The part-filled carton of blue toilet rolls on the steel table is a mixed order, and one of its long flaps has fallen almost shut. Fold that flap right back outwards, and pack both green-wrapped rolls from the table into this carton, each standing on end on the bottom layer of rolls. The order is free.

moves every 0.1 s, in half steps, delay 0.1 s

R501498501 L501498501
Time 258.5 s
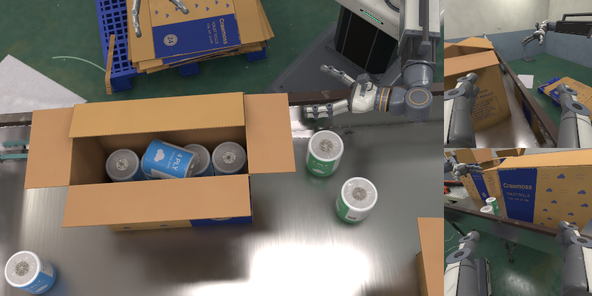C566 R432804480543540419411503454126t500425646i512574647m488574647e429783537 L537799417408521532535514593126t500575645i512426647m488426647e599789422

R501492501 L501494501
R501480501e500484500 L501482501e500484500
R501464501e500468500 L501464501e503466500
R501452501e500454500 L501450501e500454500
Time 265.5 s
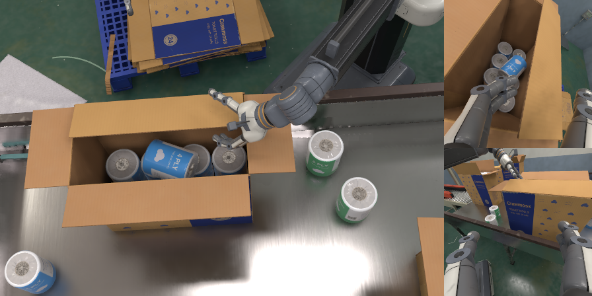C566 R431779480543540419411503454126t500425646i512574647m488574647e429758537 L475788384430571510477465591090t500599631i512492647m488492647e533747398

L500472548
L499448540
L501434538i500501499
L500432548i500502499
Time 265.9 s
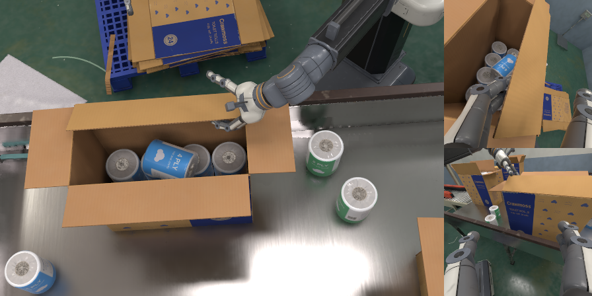C566 R431779480543540419411503454126t500425646i512574647m488574647e429758537 L474781393430571509476465591091t500599631i512491647m488492647e533744407

L499438564i500503498
L497450581i500504498
L498464589
L498488592i500500501m500502499
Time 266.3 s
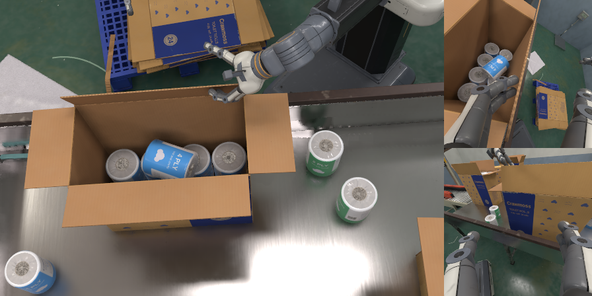C566 R432779480543540419411503454126t500425646i512574647m488574647e429758537 L474770407430571509476465591090t500599631i512494645m488491647e533734418

L498508589i500498501m500503498
L498532584m500504498
L497548572
L499558555
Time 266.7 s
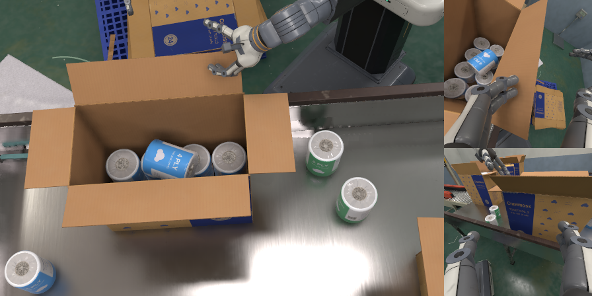C566 R432779480543540419411503454126t500425646i512574647m488574647e429758537 L473774425430571509476465591089t500599631i512493646m488493646e534736434

L501560538m500501500
L501556523m500498501
L501544514m500496502
L502524507m500494503
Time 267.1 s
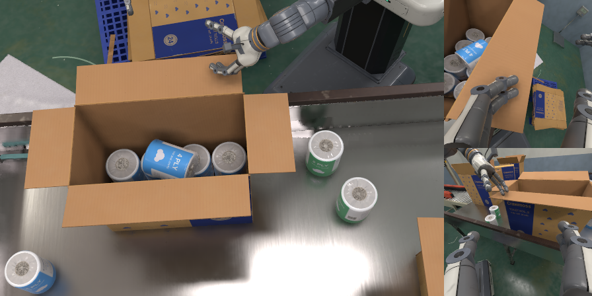C566 R432779480543540419411503454126t500425646i512574647m488574647e429758537 L473786432430571509476465591089t500599631i512492646m488494646e535747442

Lt500499500m500494503
Lm500495502
Lm500498500
Lm500502498
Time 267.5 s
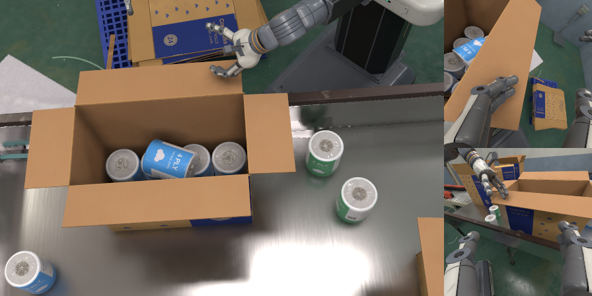C566 R432779480543540419411503454126t500425646i512574647m488574647e429758537 L473788432430571509476465591091t500598631i512492646m488488648e535749443

Lt500501500m500505497
L504492501t500490508i500481502m500485500
L507468501498496496500t500465515i500456500m500465501
L514442499495490490500t500466513i500455501m500455501
L541426496492484485500t500483506i500457498m500456498
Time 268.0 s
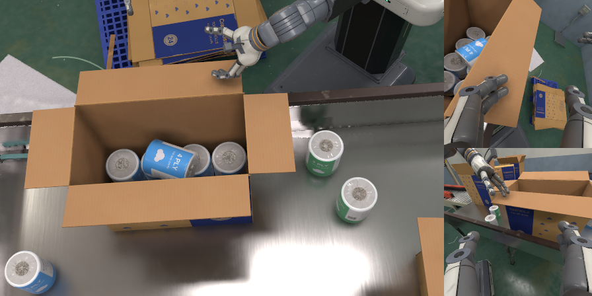C566 R431779480543540419411503454126t500425646i512574647m488574647e429758537 L473784432431572508474466590093t500577643i512466649m488469649e535747443

L570426493493478481500t500504501i500472499m500465498
L597450488495476479500i500482498
L610480483496476480500i500490499
L612510480499478483500
